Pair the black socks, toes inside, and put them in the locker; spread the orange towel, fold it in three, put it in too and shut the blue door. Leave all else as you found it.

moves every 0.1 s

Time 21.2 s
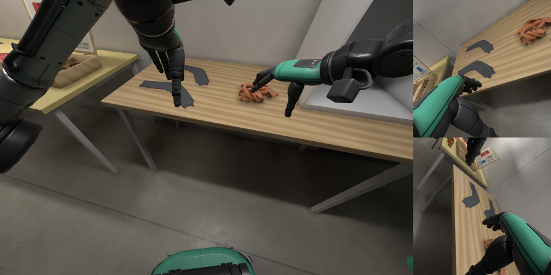C547 R549550337499596529435478572096t515488623i521606624m504606625r487607622l472604602e626533252 L485538332500600500508500400096t515512623i521394624m504394625r487393622l472396602e418536289 E495535

R506498492489516504500
R505497493490514504500
R505498495492512503500
R504498496493511503500
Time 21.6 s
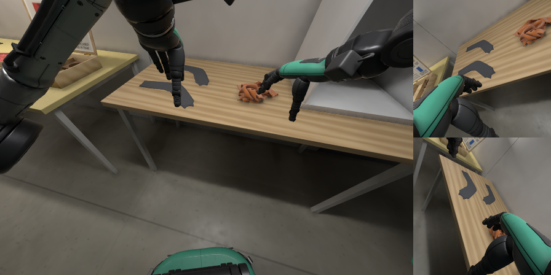C547 R552550334498599515452486587096t515488623i521606624m504606625r487607622l472604602e625534254 L485538332500600500508500400096t515512623i521394624m504394625r487393622l472396602e418536289 E495535

R503498496495509502500
R502498497496507502500
R502499498498504501500
R501499499499502500500
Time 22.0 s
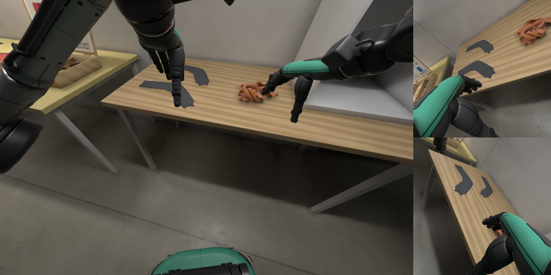C547 R553549333496599510462489592096t515488623i521606624m504606625r487607622l472604602e625534255 L485538332500600500508500400096t515512623i521394624m504394625r487393622l472396602e418536289 E495535

hold
hold
hold
B501501499
